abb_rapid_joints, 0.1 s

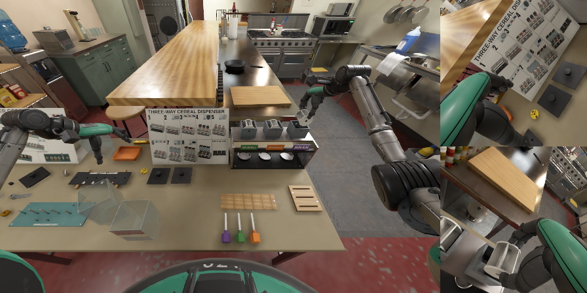R joints 55 33 -19 63 37 -74 -1, 650 -382 1101, 0 -1 -100, 100 0 0, 48, tips 14 14 124, 23 77 125, 6 77 125, -10 43 55, -22 42 51. L joints 6 50 12 106 65 -79 -19, 454 385 1065, 1 1 -100, -90 43 0, 96, tips 15 12 123, 21 -106 124, 4 -106 125, -13 -107 122, -28 -104 102. Torso joints 397. Base. Head 0 45. Camera 87 0 1458, 70 0 -71, 0 -100 0
T_ROB_R: MoveAbsJ [55.0,33.3,-19.0,62.5,37.4,-74.4,-0.9], vmax, fine, tool0;
T_ROB_R: g_MoveTo 47.5;
T_ROB_R: Set_thumb [14.4,14.2,124.5];
T_ROB_R: Set_index [23.5,76.6,125.2];
T_ROB_R: Set_middle [6.4,76.8,125.4];
T_ROB_R: Set_ring [-10.1,43.3,55.4];
T_ROB_R: Set_little [-22.0,41.9,50.9];
T_ROB_L: MoveAbsJ [5.6,49.5,12.1,106.3,64.6,-79.2,-19.2], vmax, fine, tool0;
T_ROB_L: g_MoveTo 96.0;
T_ROB_L: Set_thumb [15.1,12.0,123.1];
T_ROB_L: Set_index [21.1,-105.7,124.2];
T_ROB_L: Set_middle [4.0,-106.2,125.3];
T_ROB_L: Set_ring [-12.5,-106.9,121.6];
T_ROB_L: Set_little [-28.1,-104.4,102.2];
Set_torso [397.2];
Set_base [0.0,0.0,0.0];
Set_head [-0.1,44.9];

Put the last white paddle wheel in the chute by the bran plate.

T_ROB_R: MoveAbsJ [55.4,32.8,-19.0,61.3,37.6,-74.4,-1.1], vmax, fine, tool0;
T_ROB_R: g_MoveTo 32.9;
T_ROB_R: Set_thumb [15.0,26.8,123.2];
T_ROB_R: Set_index [22.7,69.7,124.4];
T_ROB_R: Set_middle [6.2,70.7,124.2];
T_ROB_R: Set_ring [-10.2,43.6,55.2];
T_ROB_R: Set_little [-21.7,41.9,50.9];
Set_base [0.0,-0.1,0.0];
